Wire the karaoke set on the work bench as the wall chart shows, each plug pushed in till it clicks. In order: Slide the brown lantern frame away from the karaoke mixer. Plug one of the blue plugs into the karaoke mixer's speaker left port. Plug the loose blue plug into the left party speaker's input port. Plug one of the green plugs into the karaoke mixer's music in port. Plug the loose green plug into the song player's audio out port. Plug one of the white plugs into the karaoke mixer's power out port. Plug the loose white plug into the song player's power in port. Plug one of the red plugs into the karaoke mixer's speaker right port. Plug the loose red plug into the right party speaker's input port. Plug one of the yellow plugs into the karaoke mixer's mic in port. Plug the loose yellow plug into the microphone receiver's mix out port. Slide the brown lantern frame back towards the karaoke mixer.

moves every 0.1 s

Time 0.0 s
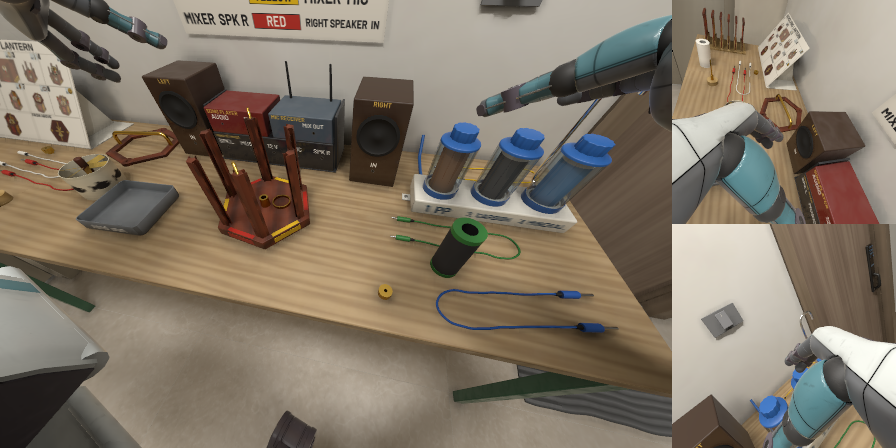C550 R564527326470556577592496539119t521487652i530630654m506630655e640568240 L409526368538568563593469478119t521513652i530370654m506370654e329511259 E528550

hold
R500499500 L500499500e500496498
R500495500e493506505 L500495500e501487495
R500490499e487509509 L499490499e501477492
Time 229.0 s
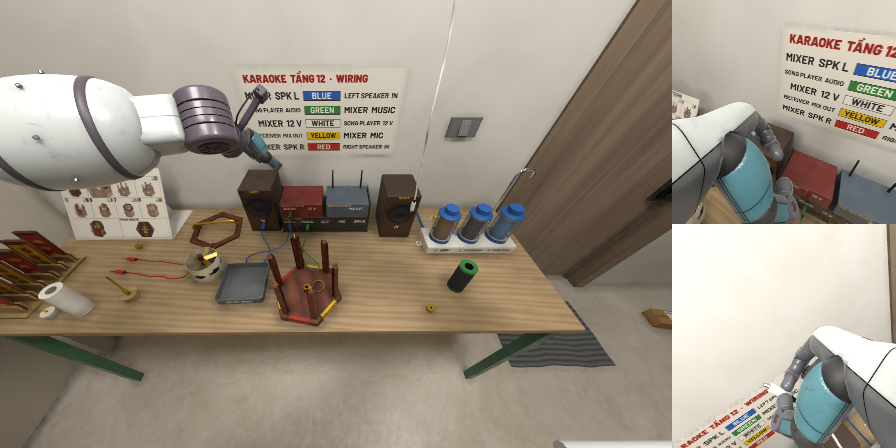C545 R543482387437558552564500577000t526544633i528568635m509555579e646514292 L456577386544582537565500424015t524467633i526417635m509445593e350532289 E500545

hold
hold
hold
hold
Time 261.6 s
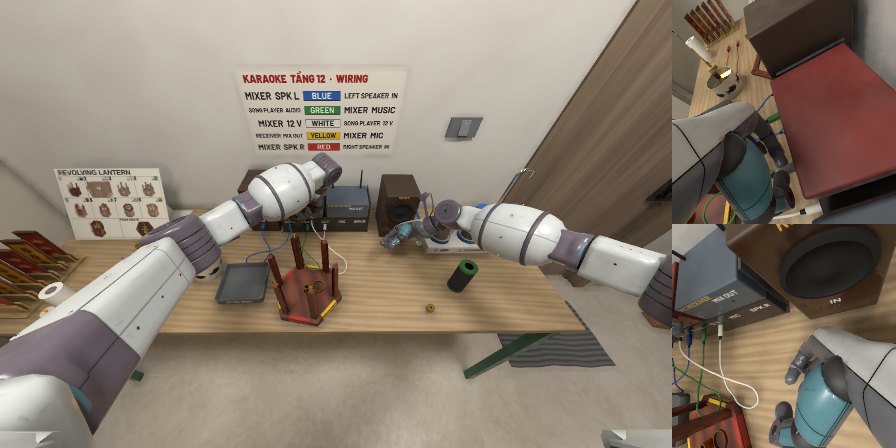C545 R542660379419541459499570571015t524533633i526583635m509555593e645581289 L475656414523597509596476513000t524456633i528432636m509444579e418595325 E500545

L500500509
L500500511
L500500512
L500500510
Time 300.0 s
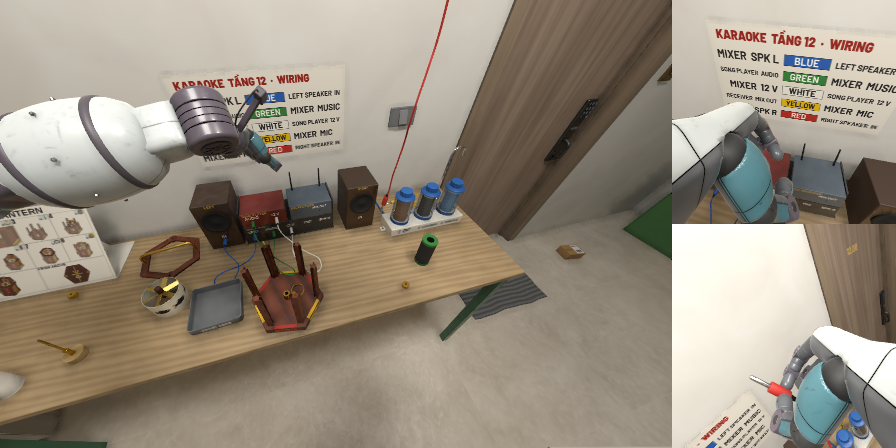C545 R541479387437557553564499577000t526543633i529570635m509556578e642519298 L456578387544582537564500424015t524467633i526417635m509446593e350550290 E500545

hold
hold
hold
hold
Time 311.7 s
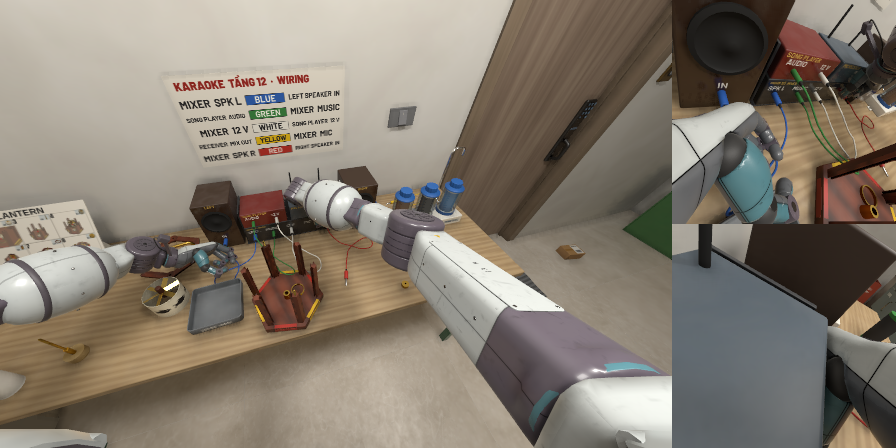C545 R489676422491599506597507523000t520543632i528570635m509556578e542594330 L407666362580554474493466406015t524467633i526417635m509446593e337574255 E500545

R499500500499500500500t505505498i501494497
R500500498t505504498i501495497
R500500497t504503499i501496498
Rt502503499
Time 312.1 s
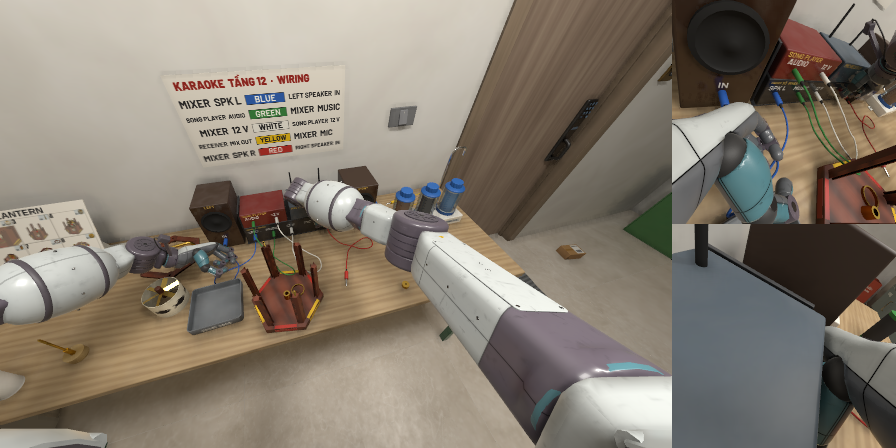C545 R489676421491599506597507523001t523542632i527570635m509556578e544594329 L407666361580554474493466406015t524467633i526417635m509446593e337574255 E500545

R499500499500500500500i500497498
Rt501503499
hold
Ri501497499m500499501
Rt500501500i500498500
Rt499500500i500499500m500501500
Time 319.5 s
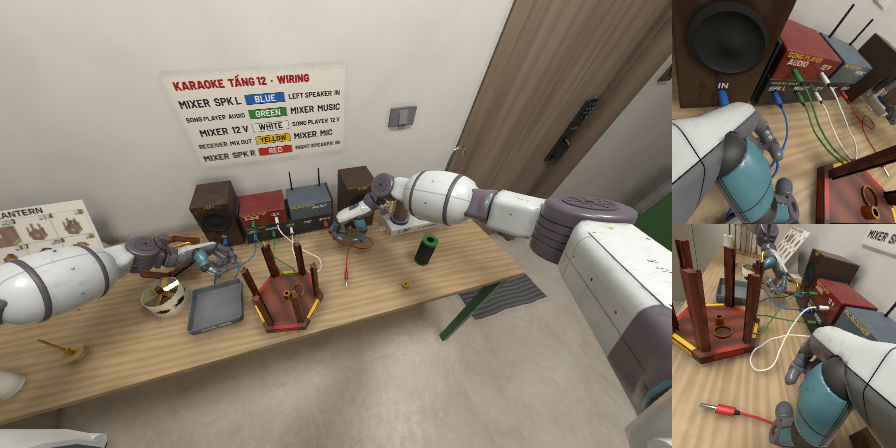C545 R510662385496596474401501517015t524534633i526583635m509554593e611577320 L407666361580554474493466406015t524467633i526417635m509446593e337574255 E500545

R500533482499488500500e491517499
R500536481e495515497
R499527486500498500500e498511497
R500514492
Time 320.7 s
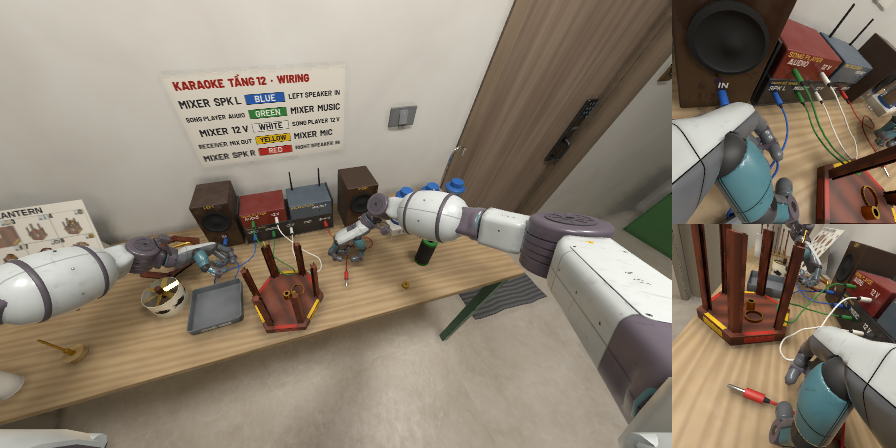C545 R510678374499596473400500505015t524534633i526583635m509554593e610585318 L407666361580554474493466406015t524467633i526417635m509446593e337574255 E500545

R497518476500498500500
R498519482500498500500
R498518491e497507498
R499516496
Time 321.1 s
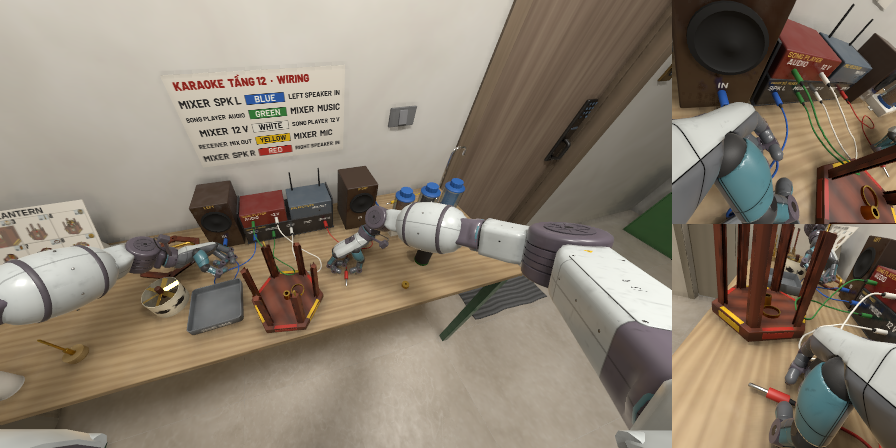C545 R509686366500596472400500502015t524534633i526583635m509554593e611589315 L407666361580554474493466406015t524467633i526417635m509446593e337574255 E500545

R500510500
hold
hold
R500504499t500500501i500500501
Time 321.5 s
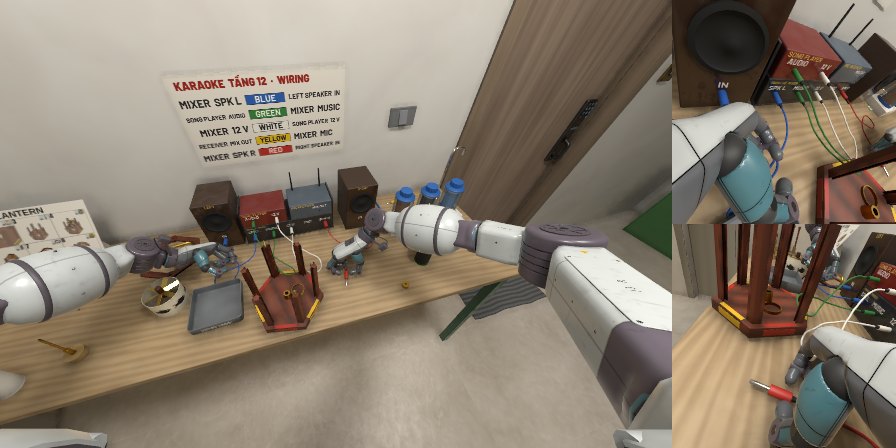C545 R509687367500596473400500502014t524534632i526582634m509554593e610590316 L407666362580554474493466406015t524467633i526417635m509446593e337575255 E500545

hold
Rt500501501i500499501
R500502499t499504501i500496501
R501501499
Ri501495501
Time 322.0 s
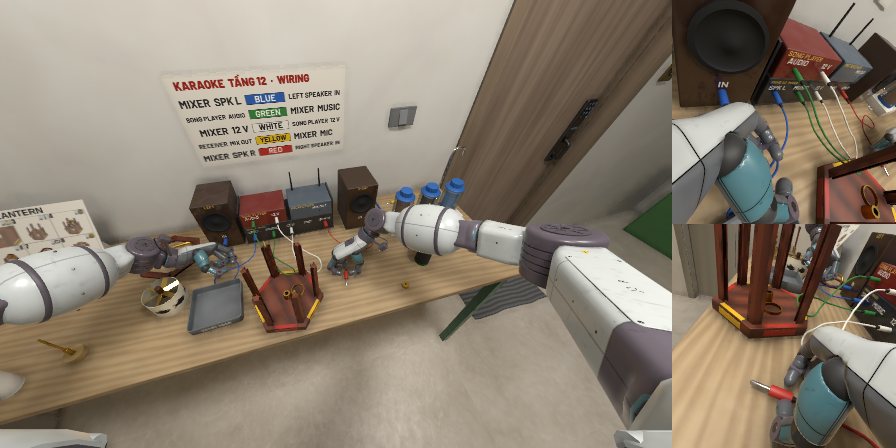C545 R509687366500596473400500502009t524537633i526579635m509554593e611590316 L407666361580554474493466406015t524467633i526417635m509446593e337574255 E500545

R500501500t500502500i501495500
R500501500t500502500i500495500
Rt500502500i500495500
Rt500503500i500495500
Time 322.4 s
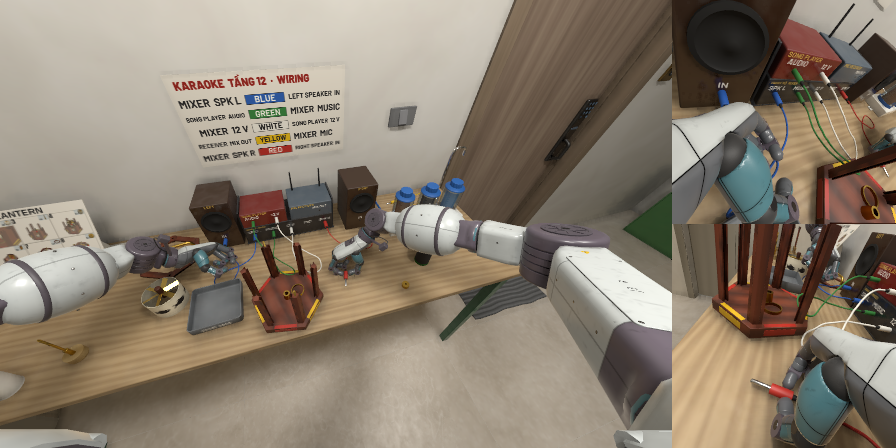C545 R509687366500596473400500502004t524539633i527573636m509554593e611590315 L407666361580554474493466406015t524467633i526417635m509446593e337574255 E500545

Rt500503501i501495500
Rt500501500i500498499
Rt501507497i502493496m500500497
Rt501513494i502488492m500499496
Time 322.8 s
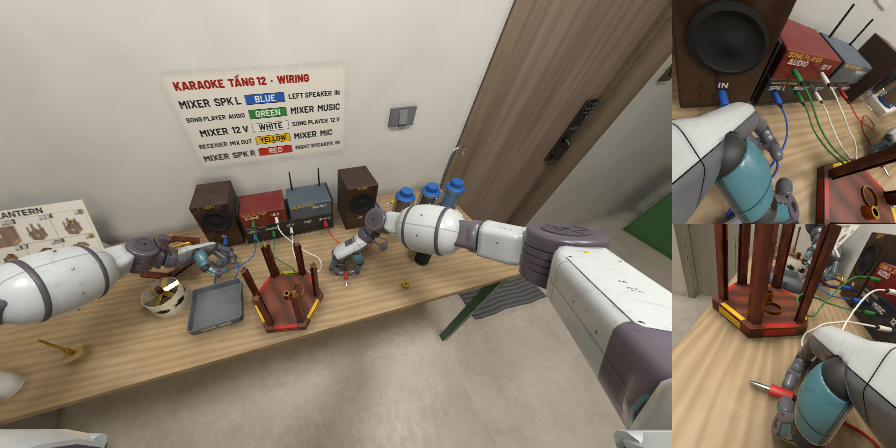C545 R509687366500596473400500502001t524541632i528570635m509555591e611590315 L407666361580554474493466406015t524467633i526417635m509446593e337574255 E500545

Rt502514493i503487492
Rt502514495i503487494m500500496
Rt502509497i502491496m500500496
Rt501506499i499494498m500500496
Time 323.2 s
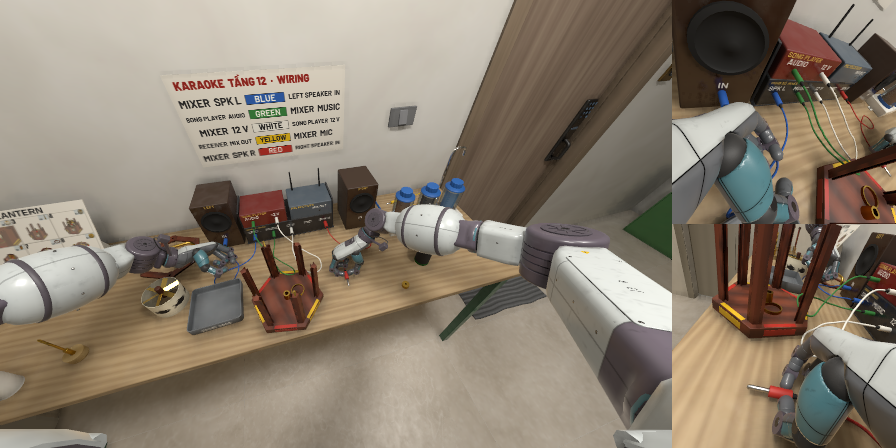C545 R509687366500596473400500502000t524542632i529570635m509554586e611590315 L407666361580554474493466406015t524467633i526417635m509446593e337574255 E500545

Rt501506498m500500496
R500493500m500500496 L504497499500501502500
R500481500t502508497i501492496m500500496 L511491498501502506500
R502469502500503500500t502507497i501493496m500500496e513481500 L519483497501504510500
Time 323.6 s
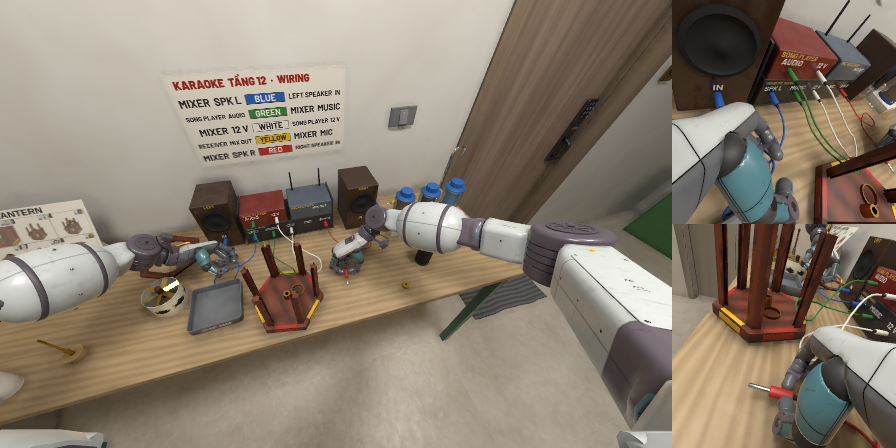C545 R509682366500596473400500502000t524541633i527570636m509554581e612589315 L410664361577558473493466406015t524467633i526417635m509446593e337573254 E500545

R505464502500507500500m500501497e518477498 L525478494501505514500
R508471502499513500500e522480494 L527477493501506515500
R510481504499517500500t502508497m500502499e524485490 L527477493501506515500
R512489505499520500500t502509496i502491495e524488488 L523481495501505513500
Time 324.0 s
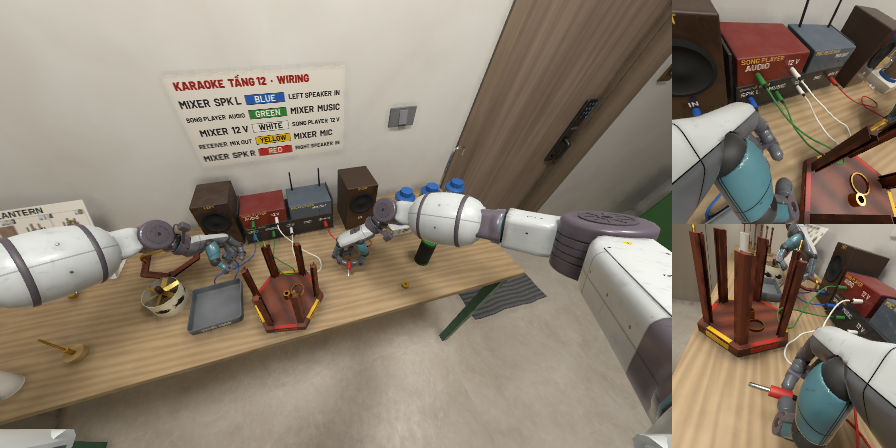C545 R511672368495596473402501521001t524541633i527570635m509556579e620580314 L420656358562572469493466406015t524467633i526417635m509446593e335565256 E500545

R512490507500520500500t502511495i502490494e523487487 L518484497501504511500
R512489506500520500500t502513494i502488493e522485488 L510490499
R511489505501520500500t503514494i503487493e521483489 L504496499500501503500
R511490505501521500500t503515493i503486492e519482490
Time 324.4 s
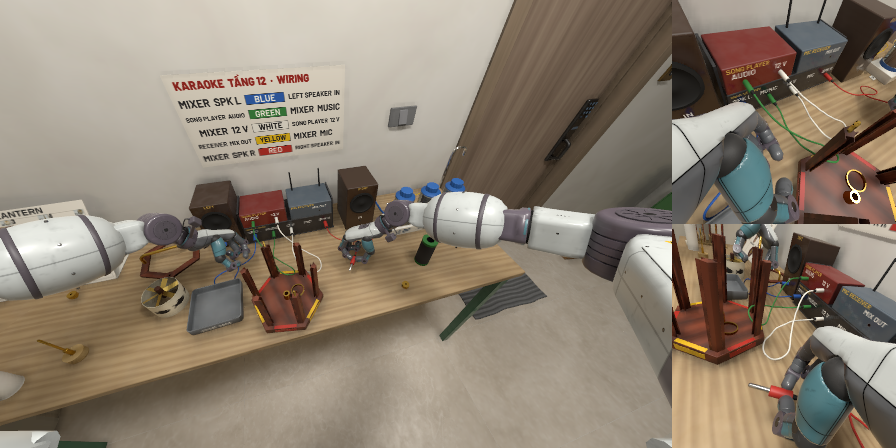C545 R516668370488596475412501548001t524542633i529569635m509556578e628574309 L423652357555577468493466406015t524467633i526417635m509446593e335562258 E500545

R511489506500521500500e517480491 L500500500
R512489506500520501500t503516493i500485492e515480492
R512491505500520500500e514482492
R512491505501520500500e514485491
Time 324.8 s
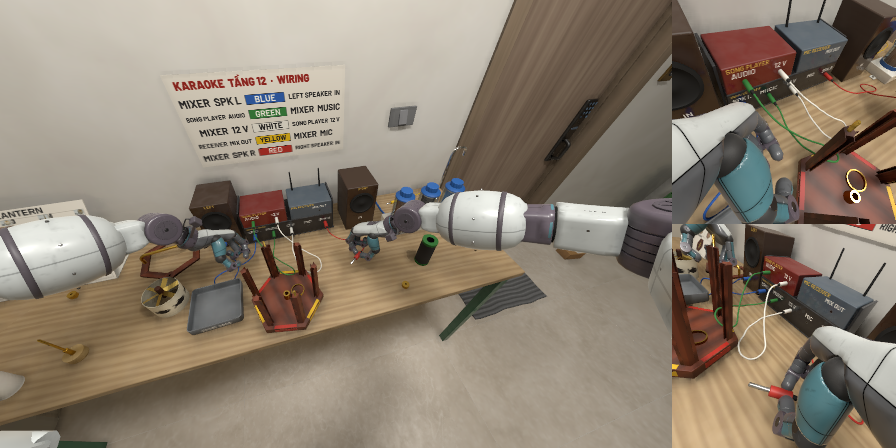C545 R521663373481596480429501571000t524542633i527569636m509556578e635567306 L424653357555577468493466406015t524467633i526417635m509446593e335562258 E500545

R511488506501521500500
R511490505500521500500
R511490505500521499500
R512490505500520499500
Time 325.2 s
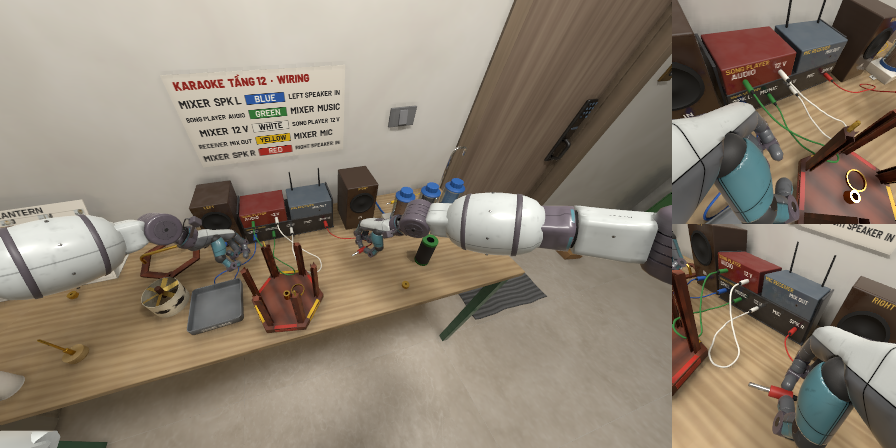C545 R525659375476596486452501588000t524542633i527569636m509556578e640565301 L424652357555577468493466406015t524467633i526417635m509446593e335562258 E500545

R511490505500520500500
R511490506500520500500
R510492506500520499500
R509494507500520499500
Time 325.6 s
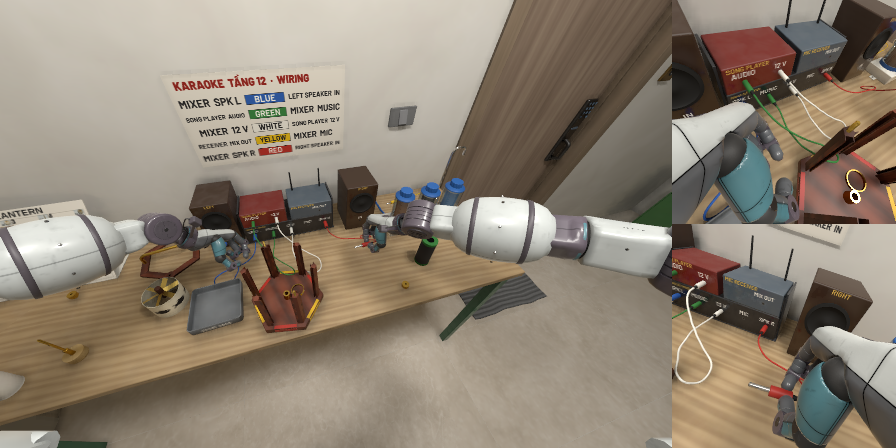C545 R529655378473596493478501597000t524542633i527569636m509556578e643570296 L423652357555577468493466406015t524467633i526417635m509446593e335562258 E500545

R507498507500520499500
R505501508501519499500
R504504510501518499500e493511504
R503507511500518499500
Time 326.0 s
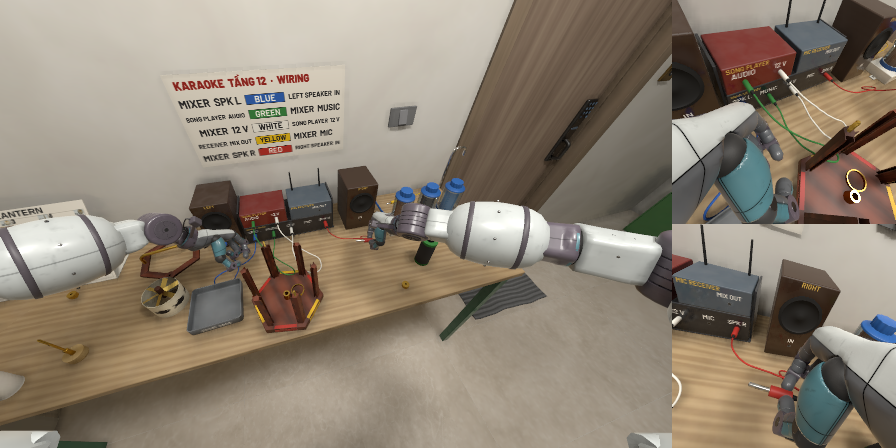C545 R531655382472596501504500600000t524542633i527569636m509556578e642575295 L424652357555577468493466406015t524467633i526417635m509446593e335562258 E500545

R501509511500517499500
R500511511500517499500
R500511512500517499500
R499510512500517499500
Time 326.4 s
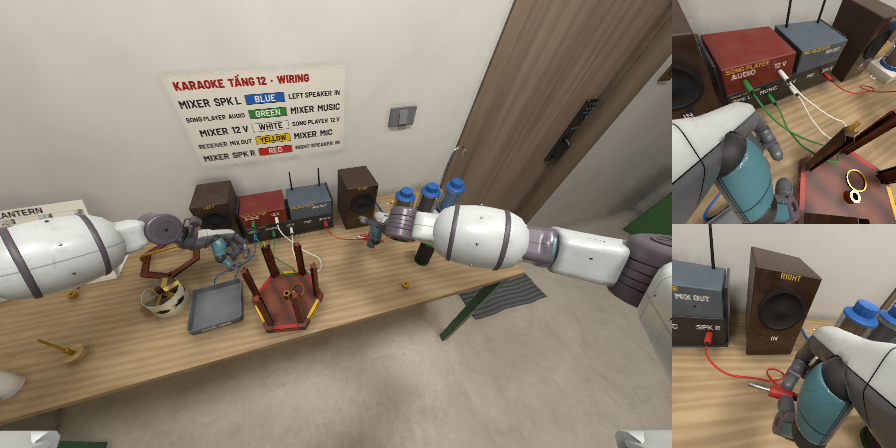C545 R532659387473596507527501596000t524542633i527569636m509556578e637580298 L424652357555577468493466406015t524467633i526417635m509446593e335562258 E500545

R500511511500517499500e483512512
R500511511500517499500t505516492
R500511511500516499500
R499511512499516499500
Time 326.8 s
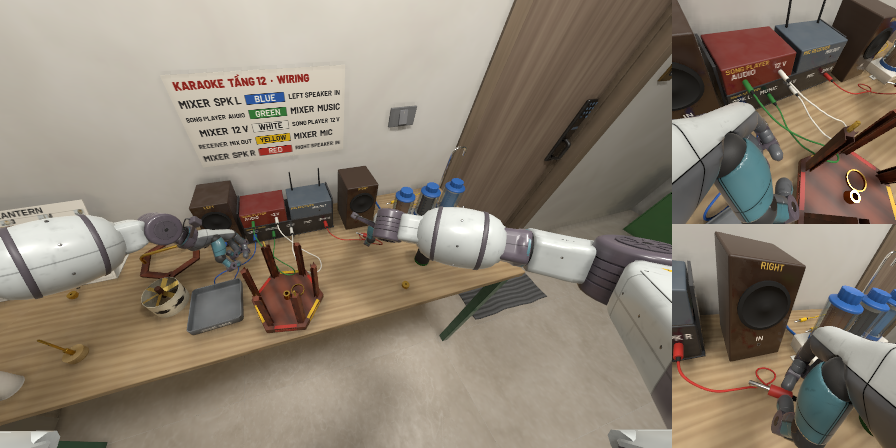C545 R532663392476596513549501587000t525542633i527569636m509556578e631585302 L424652357555577468493466406015t524467633i526417635m509446593e335562258 E500545

R499511512500517499500
R500511512500517499500
R500511511500517499500e478511513
R500510512500517499500e476509514
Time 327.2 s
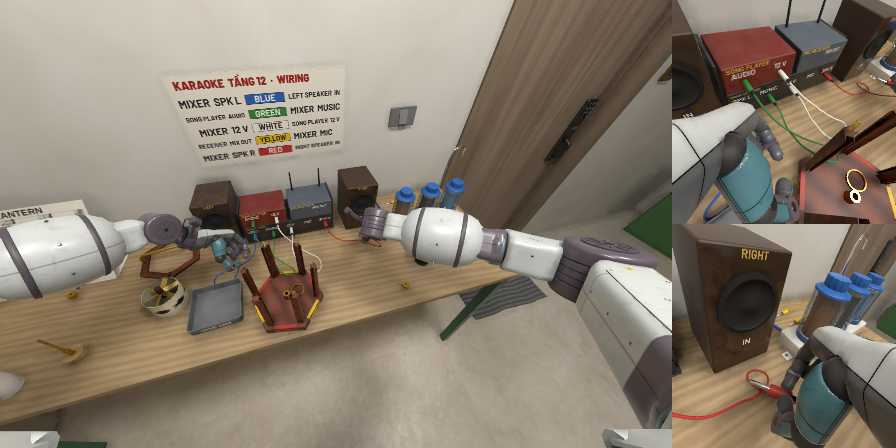C545 R532667397480596518568501573000t525542633i527569636m509556578e622591307 L424652357555577468493466406015t524467633i526417635m509446593e335562258 E500545

R499510512500517498500
R499510512500516498500
R499510512500516499500
R500510512500517499500
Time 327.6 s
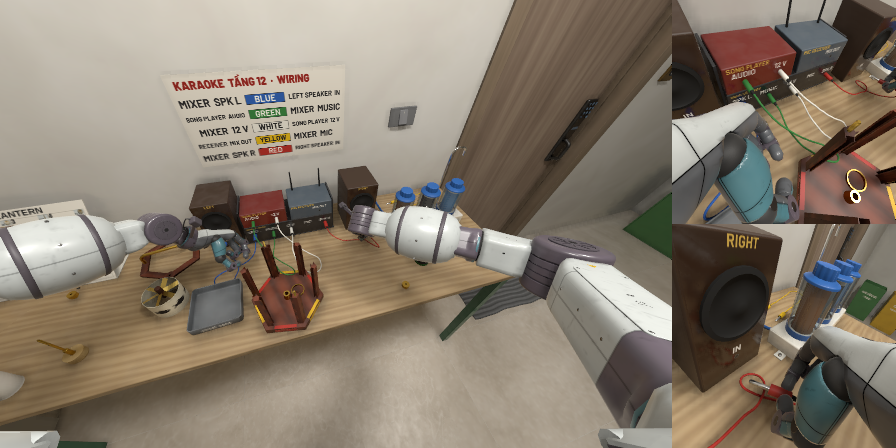C545 R532671402485596522583501556000t525542633i527569636m509556578e613595311 L424653357555577468493466406015t524467633i526417635m509446593e336562258 E500545

R500510512500517499500t502514493i503487492
R499510512500517499500t502516493i503486492e473508511
R499510512500516499500i502485491
R499508511500514499500i499485491
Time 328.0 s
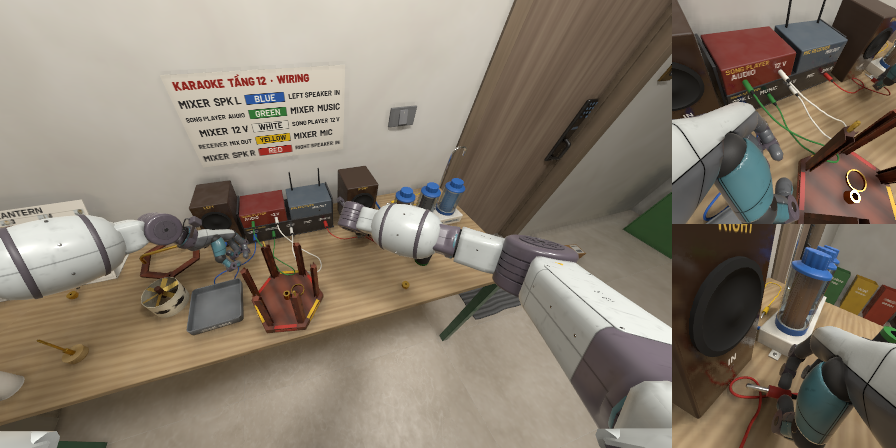C545 R532675407491597524594500535000t524542633i530569636m509556578e602599315 L424652357555577468493466406015t524467633i526417635m509446593e335562258 E500545

R500507509500512499500t503516492
R501504506500507500500
R500502502500503500500t503513493i502488493
Rt503512494i502489494
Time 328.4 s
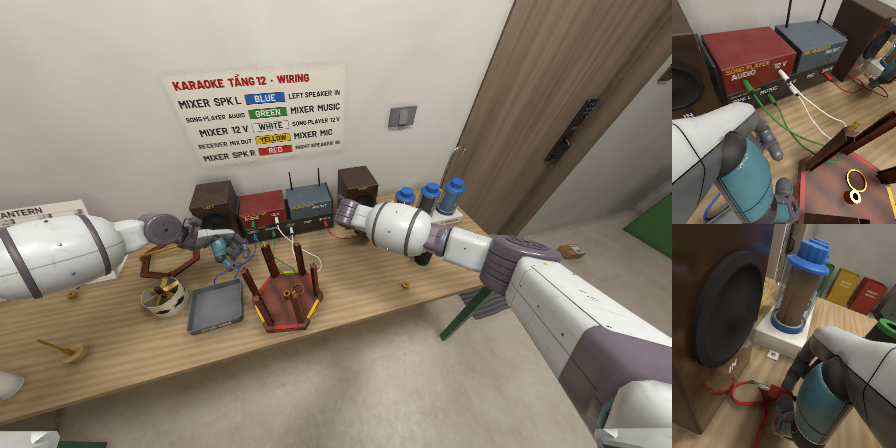C545 R533676409493597525596500527000t525542633i527569636m509556578e597601316 L424652357555577468493466406015t524467633i526417635m509446593e335562258 E500545

Rt502507497i501493497m500500499
hold
R499500502
R497500509501502500500m500500501
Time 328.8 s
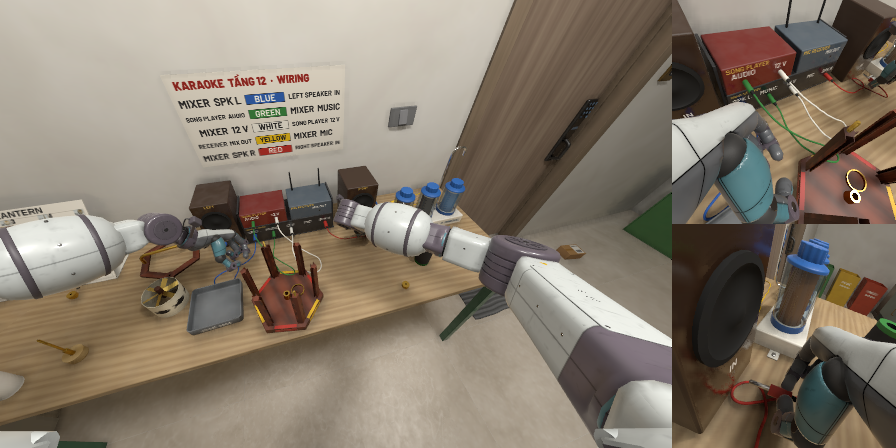C545 R533677410493597525596500527001t525542633i527570637m509556578e596601317 L424652357555577468493466406015t524467633i526417635m509446593e335562258 E500545

R495500513
R495500510501502500500
hold
hold
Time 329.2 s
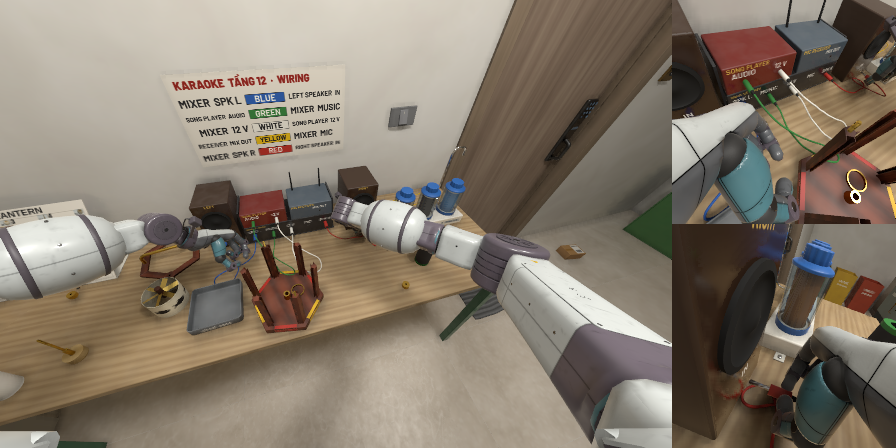C545 R531677413494596526597500524001t525542633i527570637m509556579e593601318 L424653357555577468493466406015t524467633i526417635m509446593e336562258 E500545

hold
L495489498
L488477497
L481462496
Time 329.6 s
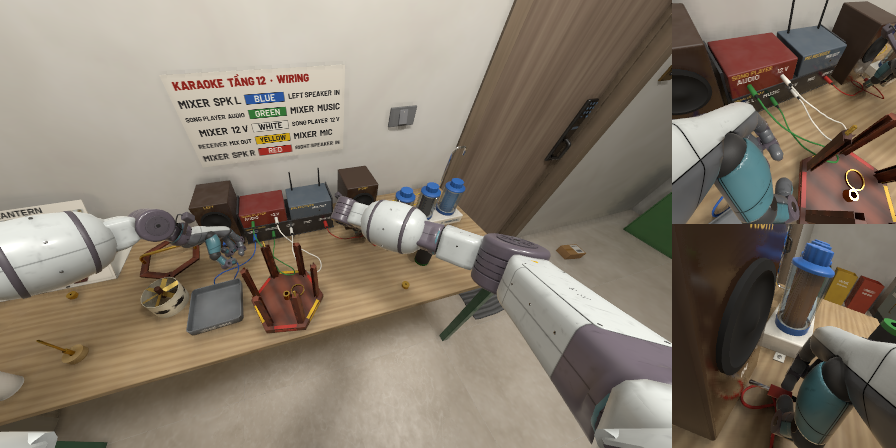C545 R531676413494596526597500524001t525542633i527570637m509556579e592601318 L420647356555577468493466406015t524467633i526417635m509446593e334560255 E500545

L477454494
L475448494e492478478
L474446494
L475445496
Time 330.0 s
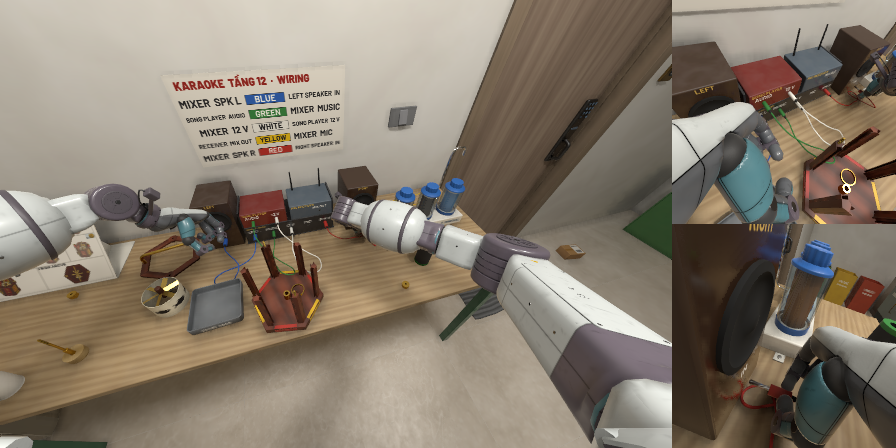C545 R531676413494596526597500524001t525542633i527570637m509556579e592601318 L410626354555577469494467406015t524467633i526417635m509446593e331552246 E500545

L477446498
L485445505500500500500
L495447514500499500500
L512458527501497501500
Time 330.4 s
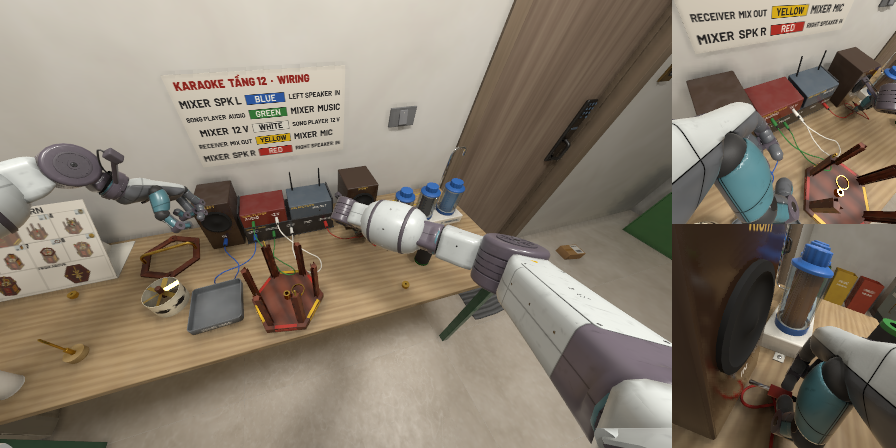C545 R531676413494596526597500524001t525542633i527570637m509556579e593602319 L406605357555578470495467406015t524467633i526417635m509446593e330548242 E500545

L527473537502496501500
L539488541502496502500e512504546
L542497542502496502500e514504547
L544502541503495502500e517505548
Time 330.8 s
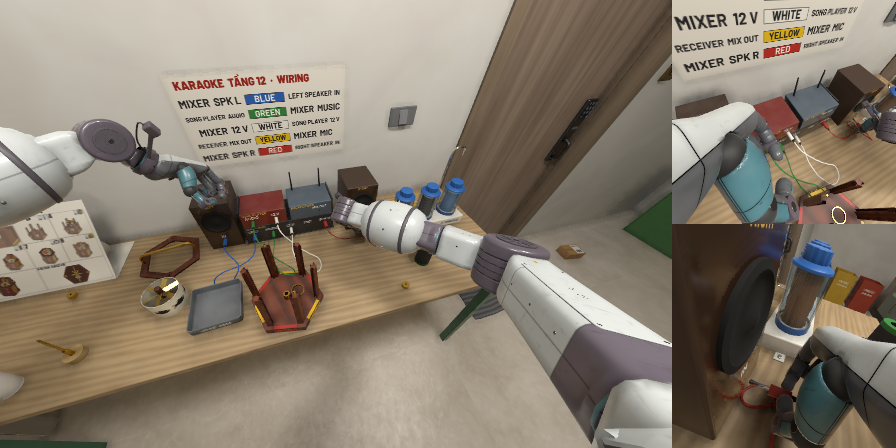C545 R531677413494596526597500524001t525542633i527570637m509556579e592602318 L420600373555580475501469405015t524467633i526417635m509446593e334549258 E500545

L544503540503495501500e519507546
L544503539503495501500e521506546
L544504539503495502500e523506546
L545506540503495502500e526506546
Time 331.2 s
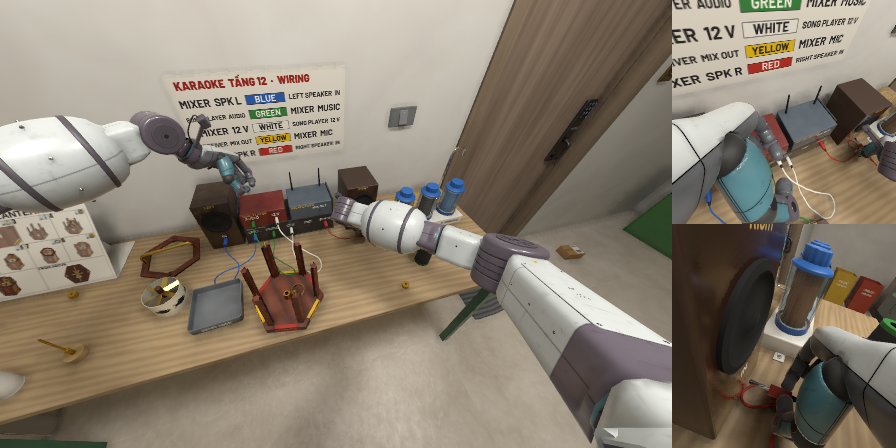C545 R531677413494596526597500524001t525542633i527570637m509556579e592601318 L438601389555581481508472404015t524467633i526417635m509446593e342552277 E500545

Rt501507497i502492495 L545506541504496502500e528505545
L544504541504496501500
L544505540503495502500
L544505539503495502500
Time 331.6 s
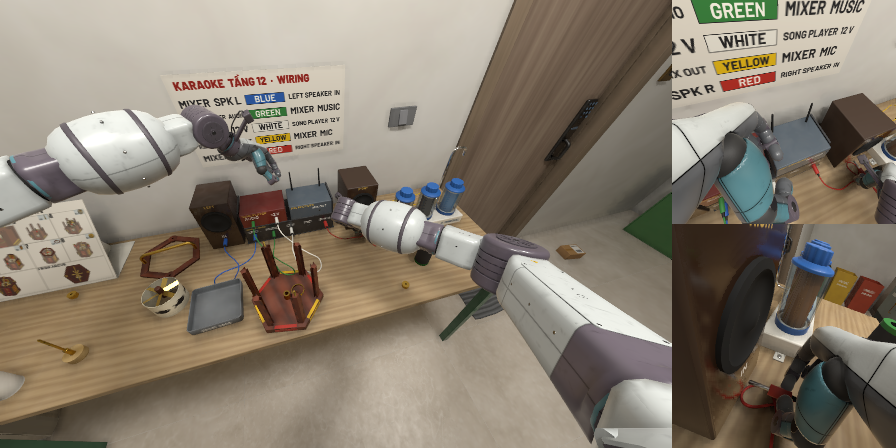C545 R531677413494596526597500524001t525542633i528570636m509556579e592602318 L455603406554583486514475404015t524467633i526417635m509446593e355554295 E500545

L545503540504495502500e537502541
L544505540504495502500e539501539
L545506539503495502500e542502538
L546506537503495501500e544503536
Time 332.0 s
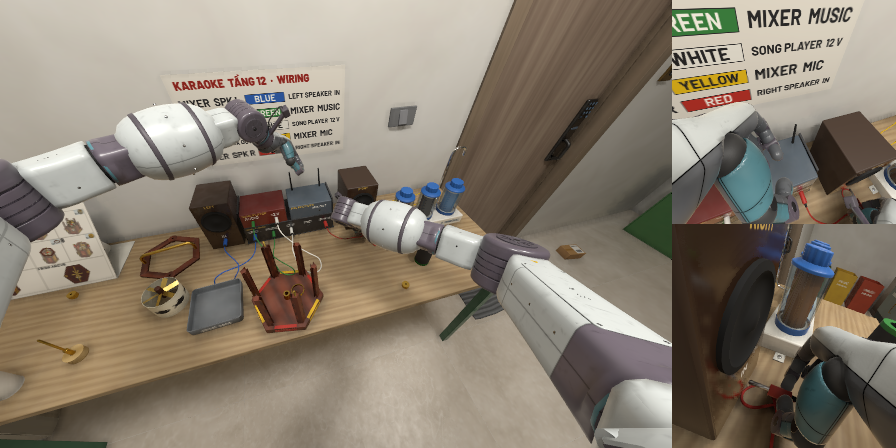C545 R531676413494596526597500524001t525542633i528570636m509556579e592601318 L472604422553584492520479404015t524467633i526417635m509446593e370555311 E500545

L548507535503496501500e545503534
L550510531503497501500e547505531
L553512527502497501500e548506529
L555513522502498501500e549506526
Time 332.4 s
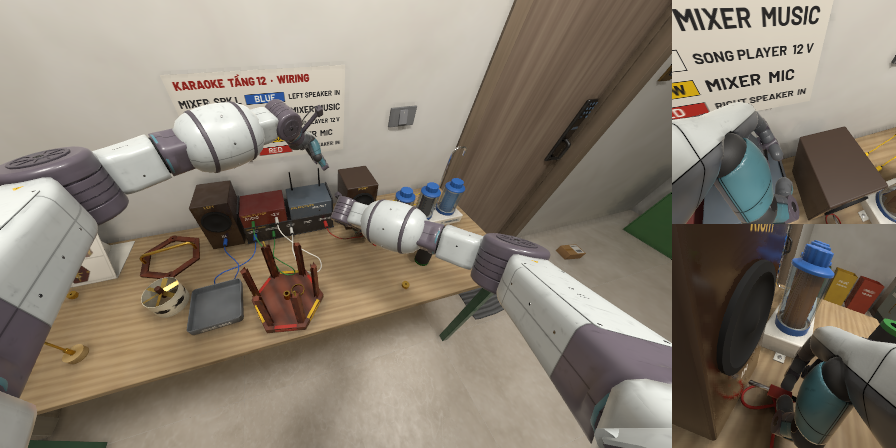C545 R531676413494596526597500524001t525542633i528570636m509556579e592601318 L493608434553585496523481405015t524467633i526417635m509446593e389556324 E500545

L555515518e549507523
L556516516e550508520
L555516515e551508518
L551521512e548510515
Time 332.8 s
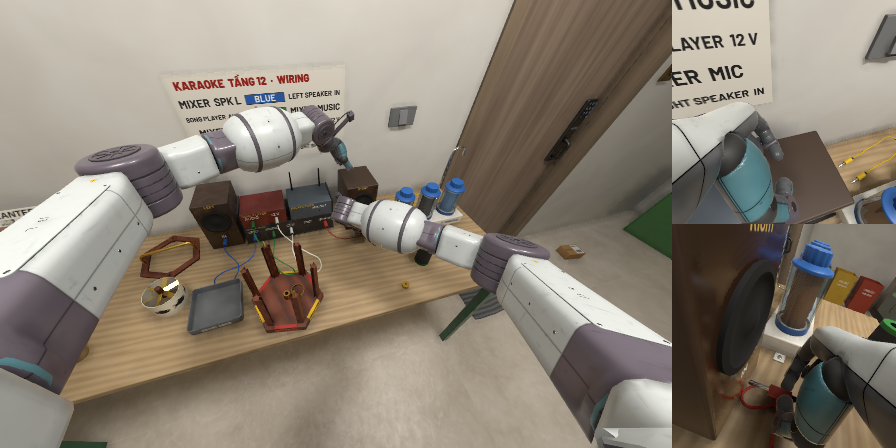C545 R531677413494596526597500524001t525542633i528570636m509556579e592601318 L514614441552585496523481405015t524467633i526417635m509446593e409559333 E500545

L544525510e542512510
L527529506
L511531502
L500527500
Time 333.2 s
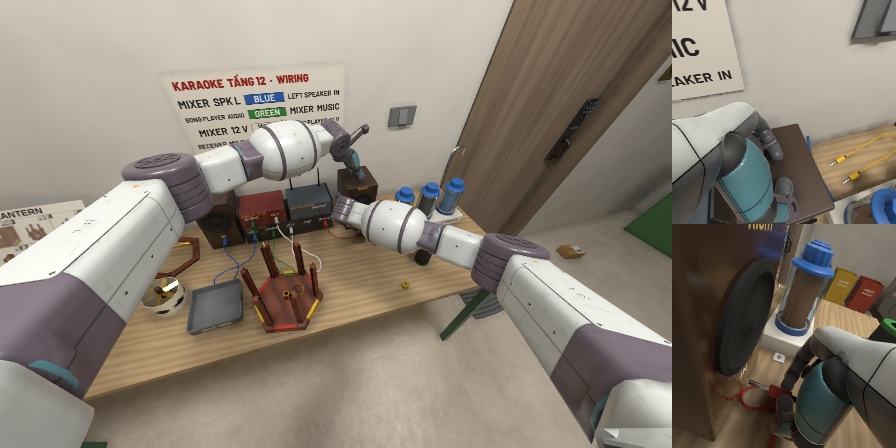C545 R531677413494596526597500524001t525542633i528570636m509556579e592601318 L524625443552585497524482405015t524467633i526417635m509446593e422564335 E500545

L499520499
L499513500
L500516499
L500516499
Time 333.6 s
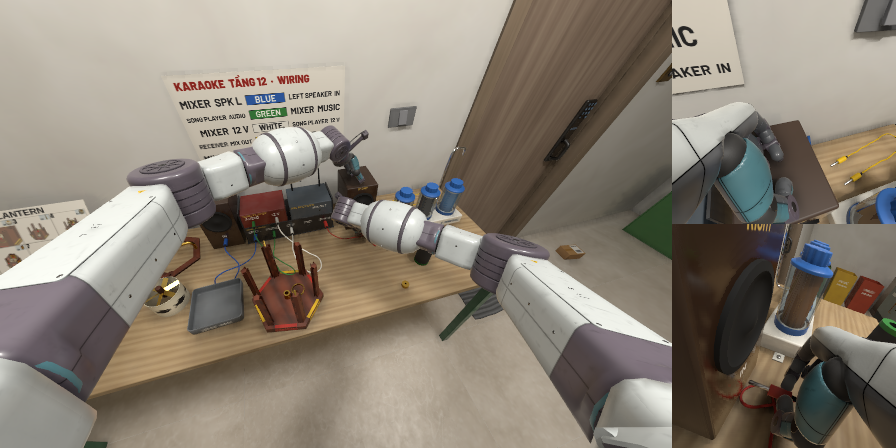C545 R531677413494596526597500524001t525542633i528570636m509556579e592602319 L524627444552585499524484404014t524467633i527420633m509446593e422567336 E500545

Li498497503
Li498496504
Li498495505
hold
R500497505 Li497494506
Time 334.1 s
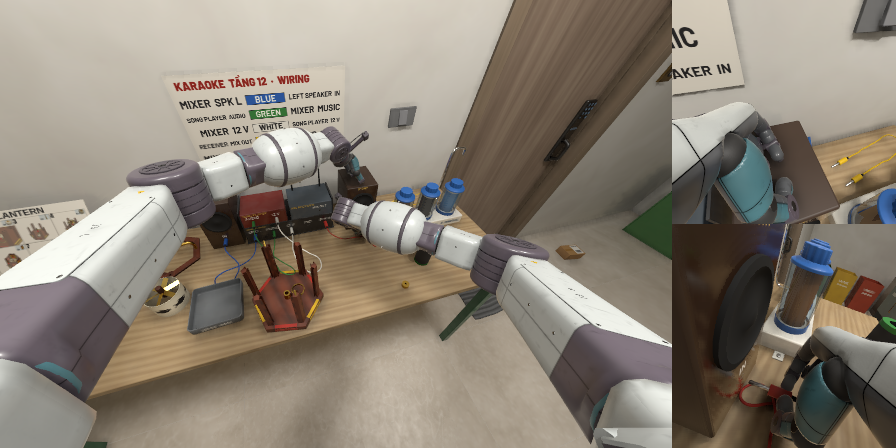C545 R531677413494596526597500524001t525542633i528569636m509556579e592602319 L524627444552585500524485404013t524466633i527420633m509446593e422567336 E500545

R499496510 Li497493506
R499496512
R499498511 Li497492506
R499499510500501500500e496495505
